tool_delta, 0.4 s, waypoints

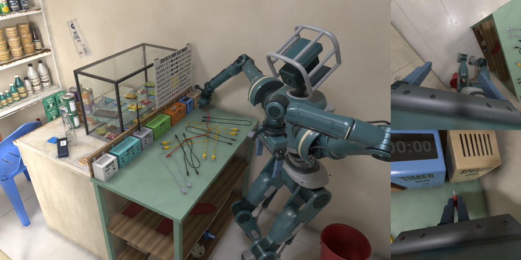R 54 980 1870, -23 87 44, 46 -30 84, 10. L 248 626 801, 0 100 0, -28 0 96, 110. Base. Camera 1800, 1 53 85, 100 -2 0

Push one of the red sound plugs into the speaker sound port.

R499542515500500500491 L500500500 B500500500
